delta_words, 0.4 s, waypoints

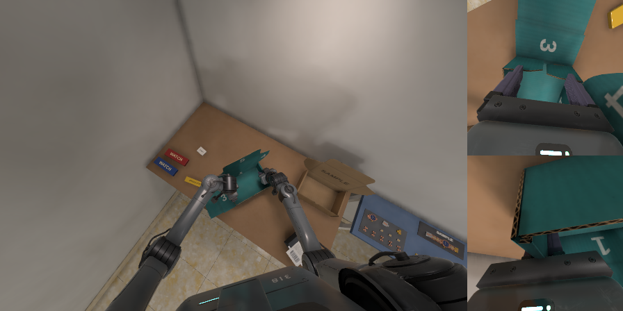R 173 947 252, -21 88 41, -88 0 -47, 15. L -20 885 130, 1 100 0, -48 0 88, 85. Base. Camera 970, 0 93 36, 100 0 0

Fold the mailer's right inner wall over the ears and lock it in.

R down 16 near 3 tipaway 0 open 15 L left 1 down 10 near 7 tipaway 0 open 1 B500500500
